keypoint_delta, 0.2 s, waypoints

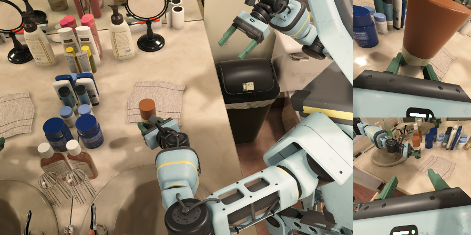R 162 715 833, -68 47 -57, -65 -2 76, 80. L -122 892 666, -51 41 76, 82 -2 57, 51. Camera 1744, -2 79 61, 100 3 0

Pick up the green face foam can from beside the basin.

R480497484494513510504516518 L505500507528499504534499533
